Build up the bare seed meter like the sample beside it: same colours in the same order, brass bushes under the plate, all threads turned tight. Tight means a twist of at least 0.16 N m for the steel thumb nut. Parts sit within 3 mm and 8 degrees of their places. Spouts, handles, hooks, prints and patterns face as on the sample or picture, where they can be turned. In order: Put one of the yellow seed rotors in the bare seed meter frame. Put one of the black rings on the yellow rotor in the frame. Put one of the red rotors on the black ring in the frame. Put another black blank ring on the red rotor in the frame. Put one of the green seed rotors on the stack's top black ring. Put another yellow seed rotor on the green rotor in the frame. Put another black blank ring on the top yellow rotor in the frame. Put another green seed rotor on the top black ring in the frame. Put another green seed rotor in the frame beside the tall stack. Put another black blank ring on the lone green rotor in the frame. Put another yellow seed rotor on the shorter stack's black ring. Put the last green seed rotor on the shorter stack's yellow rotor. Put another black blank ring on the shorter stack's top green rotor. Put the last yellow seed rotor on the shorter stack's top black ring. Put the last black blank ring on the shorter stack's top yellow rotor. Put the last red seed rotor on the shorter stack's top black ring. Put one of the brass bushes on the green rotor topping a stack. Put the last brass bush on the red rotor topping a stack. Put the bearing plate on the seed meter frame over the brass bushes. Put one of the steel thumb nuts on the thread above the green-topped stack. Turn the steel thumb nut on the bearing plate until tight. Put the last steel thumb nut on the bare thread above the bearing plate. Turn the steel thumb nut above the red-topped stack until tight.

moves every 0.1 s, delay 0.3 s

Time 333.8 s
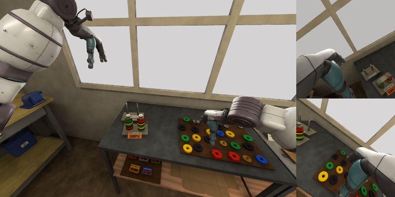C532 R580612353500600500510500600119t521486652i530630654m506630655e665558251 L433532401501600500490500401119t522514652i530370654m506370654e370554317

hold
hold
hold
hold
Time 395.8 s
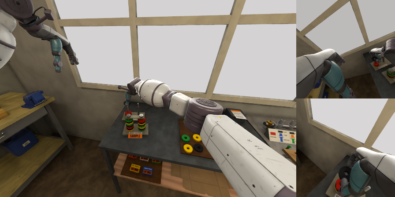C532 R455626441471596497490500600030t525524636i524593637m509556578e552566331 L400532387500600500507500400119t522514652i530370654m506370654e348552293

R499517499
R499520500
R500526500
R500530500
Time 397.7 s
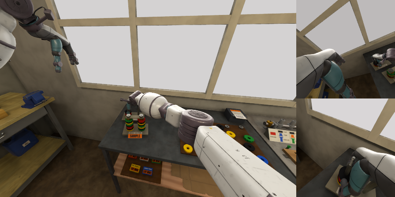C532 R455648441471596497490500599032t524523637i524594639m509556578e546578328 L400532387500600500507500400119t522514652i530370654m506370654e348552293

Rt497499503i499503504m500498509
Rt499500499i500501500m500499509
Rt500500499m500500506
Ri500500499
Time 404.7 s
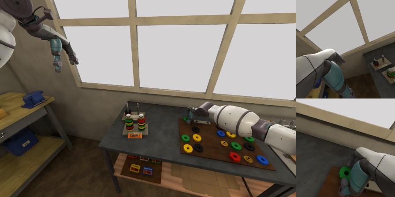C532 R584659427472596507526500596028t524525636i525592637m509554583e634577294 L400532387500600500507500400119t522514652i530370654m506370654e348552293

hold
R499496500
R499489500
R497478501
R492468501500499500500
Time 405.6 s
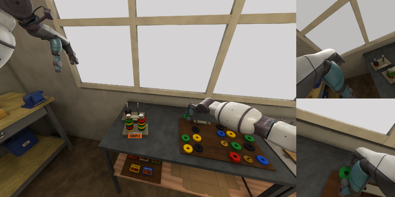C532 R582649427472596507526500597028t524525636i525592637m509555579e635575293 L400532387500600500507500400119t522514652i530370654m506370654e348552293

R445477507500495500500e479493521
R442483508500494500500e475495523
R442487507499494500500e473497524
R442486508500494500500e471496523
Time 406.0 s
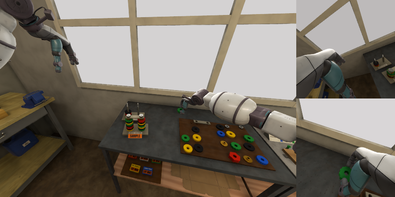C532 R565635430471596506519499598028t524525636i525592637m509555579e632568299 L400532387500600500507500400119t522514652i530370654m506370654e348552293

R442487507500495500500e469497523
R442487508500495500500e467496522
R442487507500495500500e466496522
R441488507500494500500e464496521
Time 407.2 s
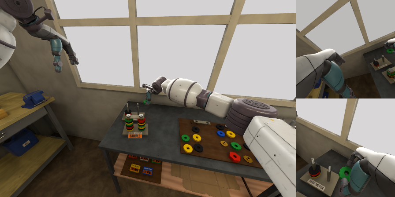C532 R494621439471596498495500600028t524525636i525592637m509555579e590563325 L400532387500600500507500400119t522514652i530370654m506370654e348552293

R457500505501497500500
R470499503501498500500
R485500502501498500500
R494500501
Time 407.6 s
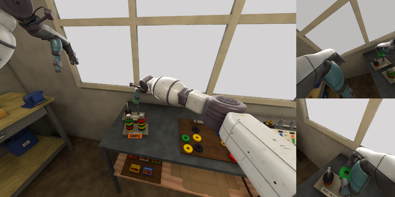C532 R471620441471596496489500599028t524525636i525592637m509555579e569563330 L400532387500600500507500400119t522514652i530370654m506370654e348552293

hold
hold
R500500500
hold
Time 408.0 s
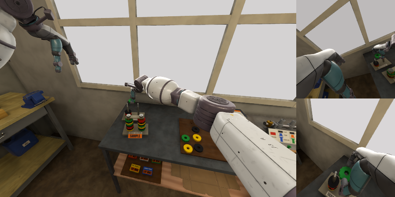C532 R465620442471596496486500599028t524525636i525592637m509555579e561563331 L400532387500600500507500400119t522514652i530370654m506370654e348552293

hold
hold
hold
R492500499499501500500t501511496i500491497m500501499
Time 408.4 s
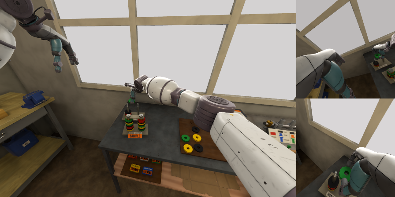C532 R465620442471596497486499599028t524525636i525592637m509555579e561563331 L400532387500600500507500400119t522514652i530370654m506370654e348552293

R482500497
R474501496500501500500t501510496
R475503496i501491498
R483507498
R492511499t500509497e492502500
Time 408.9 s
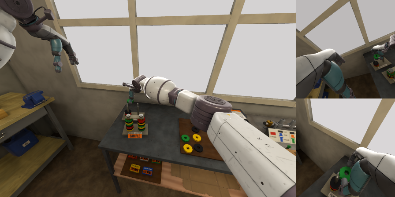C532 R461620442471596496487500599029t525525635i524592637m509556579e558563331 L400532387500600500507500400119t522514652i530370654m506370654e348552293

R499518500
R501522500
R500522500
R499518500
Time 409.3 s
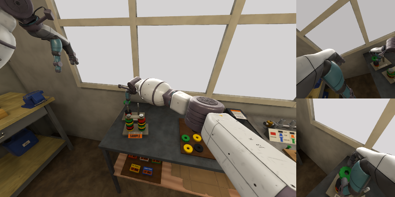C532 R455624441471596496488500599029t525525635i524593637m509556578e552564331 L400532387500600500507500400119t522514652i530370654m506370654e348552293

R499515500
R500517499
R500521500
R500526500
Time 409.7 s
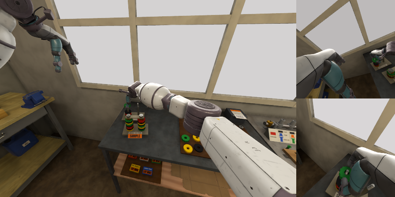C532 R455632441471596496488500599029t525525635i524593637m509556578e551568330 L400532387500600500507500400119t522514652i530370654m506370654e348552293

R500526500e494510498
R500520501
R500510501
hold
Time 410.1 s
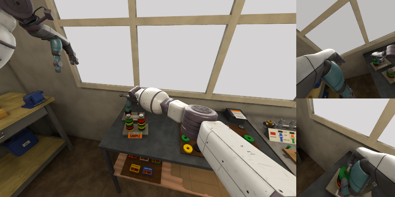C532 R454641441471596496488500599029t525525635i524592637m509556578e549573330 L400532387500600500507500400119t522514652i530370654m506370654e348552293

hold
hold
Rt500507498i501494498
R500501500t500502500i500498500
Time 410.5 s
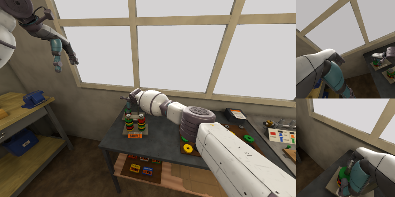C532 R455644441471596497488500599029t525524635i524592637m509556578e548575329 L400532387500600500507500400119t522514652i530370654m506370654e348552294

Rt500500501i500500501
Rt500499502i500501502
Rt499499502i499502503
Rt498499502i499502503
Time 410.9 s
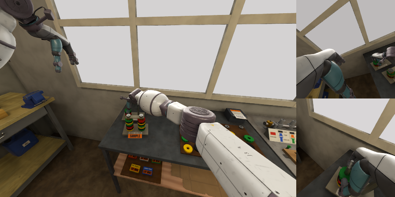C532 R455644441471596497488500599029t525524635i524592637m509556578e548575329 L400532387500600500507500400119t522514652i530370654m506370654e348552293

Rt500496506i498503506
Rt499496507i498503507
Rt499497507i499503507
R500500500t497498504i500501502m500499504
Rt498499501i500501499m500498509
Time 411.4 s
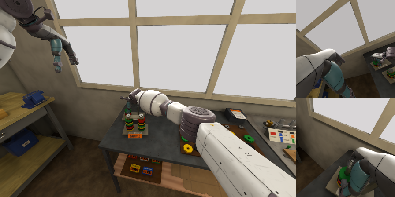C532 R455645441471596497488500599033t523522638i523595641m509556578e548575329 L400532387500600500507500400119t522514652i530370654m506370654e348552293

Rt500499499m500498509
Rt501499499m500499509
Rm500500506
R500498500
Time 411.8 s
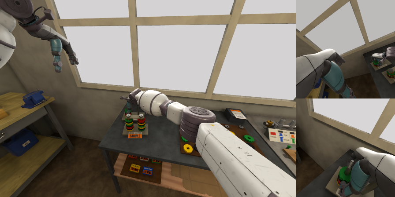C532 R455645441471596497488500599037t521518645i522597647m509555582e548575329 L400532387500600500507500400119t522514652i530370654m506370654e348552293

R500490500m500500502
R500479500m500500501
R500463500
R502452499e512474505
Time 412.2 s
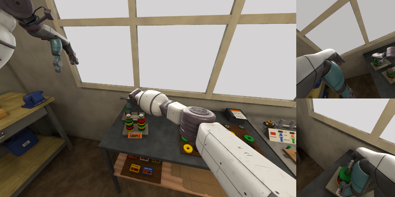C532 R455644441471596497488500599038t523517644i522598646m509554592e548575329 L400532387500600500507500400119t522514652i530370654m506370654e348552293

R508446496e522471505
R518451491t500502497i500499497e533474503
R535468483t500504498i500498500e551485499
R548483477t500512498i501489498m500500498e564493494
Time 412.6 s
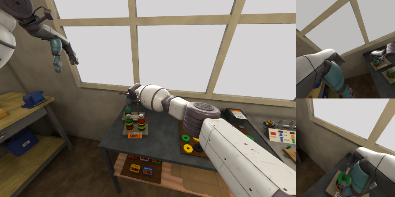C532 R455631441471596497488500599038t523517644i522598646m509554592e551569330 L400532387500600500507500400119t522514652i530370654m506370654e348552293

R556495474499499500500t501501496i501498496m500500501e569500489
R557499472t501506499i501493498m500500499e567502485
R556499472499498501500t501512497i501489496m500500496e564501481
R555500472t500498500i500502500m500500501e561500478
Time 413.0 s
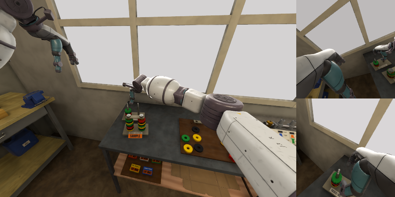C532 R467617435471596498488499599032t523522642i523595645m509554592e570561330 L400532387500600500507500400119t522514652i530370654m506370654e348552293

R556501472t500502499i500498498m500500499e557500476
R556503472498499500500t500489499i499511499m500500503e555501474
R556504473498498500500i499506499e552501471
R556507473e550502469
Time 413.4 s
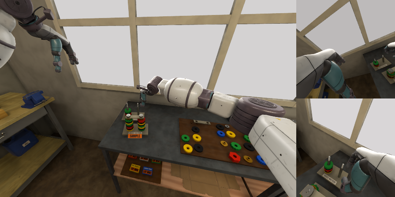C532 R489616424471596497487498599018t523531639i525585641m509554590e596561323 L400532387500600500507500400119t522514652i530370654m506370654e348552293

R556510473e548503467
R555516473499499500500e545505465
R553520474e541507464
R552521475500498500500e538506464
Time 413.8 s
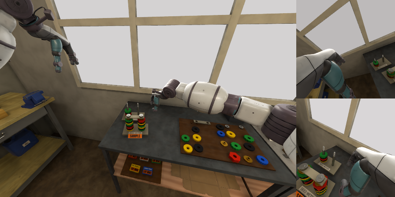C532 R511617413471596496485499599032t523521638i523595640m509554592e618562311 L400532387500600500507500400119t522514652i530370654m506370654e348552293

R551526474e535506463
R551527475499499500500
R550523476499499500500
R551526475
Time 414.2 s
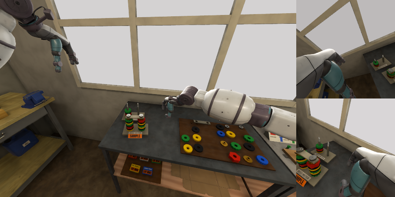C532 R532624402471596496484499599033t523521638i523595640m509554592e635564297 L400532387500600500507500400119t522514652i530370654m506370654e348552293

R550526474499499500500e527502462
R551524475500499500500e525499462
R550525475e523499463
R550525476499499500500e520499464
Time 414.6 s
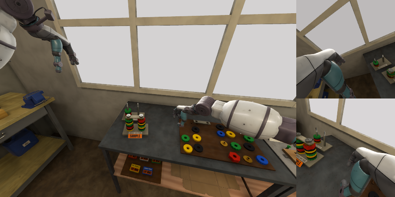C532 R553634392471596495483500598033t523521638i523595640m509554592e647567281 L400533387500600500507500400119t522514652i530370654m506370654e348552293

R547524476499499500500e517499467
R543519480
R531516484500499500500
R519510491
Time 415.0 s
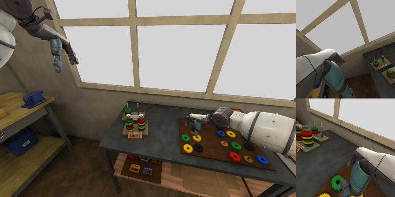C532 R570643383471596495482499598033t523521638i523595640m509554592e657566266 L400532387500600500507500400119t522514652i530370654m506370654e348552293

R508505496
R503502499
R501500500
hold
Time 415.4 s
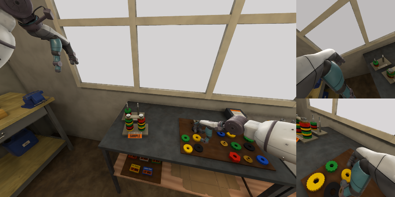C532 R586650375471596495480499598033t523521638i523595640m509554593e661566256 L400532387500600500507500400119t522514652i530370654m506370654e348552293

hold
hold
R500506506
R500512512
R500516514
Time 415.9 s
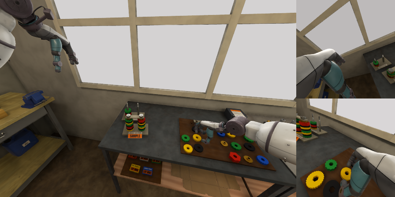C532 R587651374471596495480500598033t523521638i523595640m509554592e661566255 L400532387500600500507500400119t522514652i530370654m506370654e348552293

R500516512
R501515507
R500513503
R501508500
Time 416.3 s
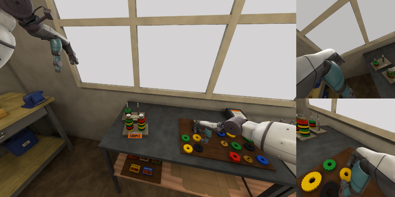C532 R587655378471596494480500598033t523521638i523595640m509554593e660568259 L400532387500600500507500400119t522514652i530370654m506370654e348552293

hold
hold
Rt501502496i501498497
Rt501505495i501495495
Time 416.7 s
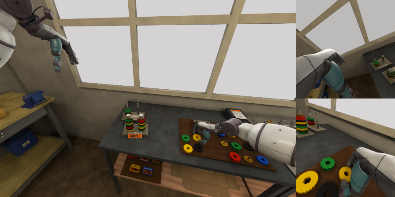C532 R587660380471596494480500598033t523521638i523595640m509554593e658571261 L400532387500600500507500400119t522514652i530370654m506370654e348552293

hold
Rt500504498i501496498
Rt499500502i500499500
Rt500504501i501494499m500500497
Rt500509500i501490498m500499496
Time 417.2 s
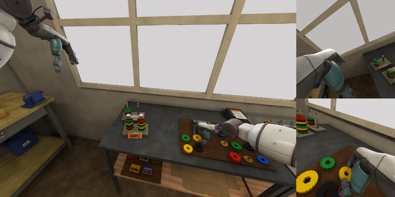C532 R588660379471596494480500598029t524524634i524592636m509554593e658571261 L400532387500600500507500400119t522514652i530370654m506370654e348552293

Rt501511498i502489497
Rt501512497i502489496m500500496
Rm500500496
R500500500m500500496
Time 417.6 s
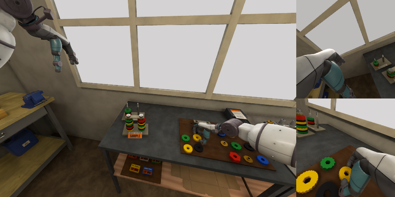C532 R588660380471596495480500598029t524524636i524592636m509554590e658571261 L400532387500600500507500400119t522514652i530370654m506370654e348552293

Rm500500496
R499499500
Rm500500496
hold
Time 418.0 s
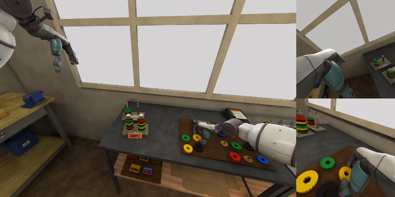C532 R588660380471596494480500598028t524524636i525592636m509554586e658571261 L400532387500600500507500400119t522514652i530370654m506370654e348552293

Rm500501497
hold
hold
R500493501m500501499
